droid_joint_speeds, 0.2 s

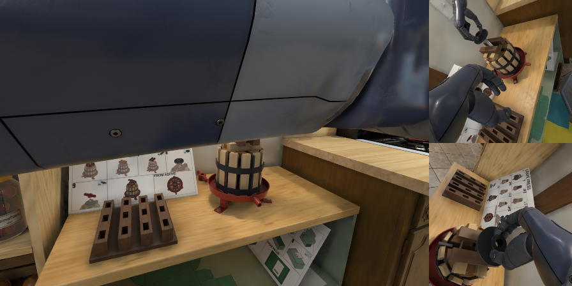R joints 65 95 -68 103 103 -73 -4, 462 -200 322, 0 0 -100, 71 71 0, 26, tips 15 25 124, 24 66 125, 5 67 125, -10 42 56, -22 42 51. L joints 55 88 -54 113 112 -87 -11, 357 119 342, 0 0 -100, -26 97 0, 32, tips 15 -24 124, 24 -70 125, 6 -70 125, -10 -40 66, -21 -39 59. Torso joints 549. Base. Camera 99 425 383, 59 -77 -23, -79 -61 4

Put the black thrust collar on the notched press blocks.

[0.02, -0.01, 0.01, 0.11, -0.03, 0.02, 0.09, 0.88, 0.000, 0.000, 0.000, 0.000, 0.000, 0.000, 0.000, 0.000, 0.000, 0.000, 0.000, 0.000, 0.000, 0.000, 0.000, 0.00, 0.00, 0.00, 0.00, 0.00, 0.00, 0.00, 0.67, 0.000, 0.000, 0.000, 0.000, 0.000, 0.000, 0.000, 0.000, 0.000, 0.000, 0.000, 0.000, 0.000, 0.000, 0.000, 0.000, 0.000, 0.000, 0.00]
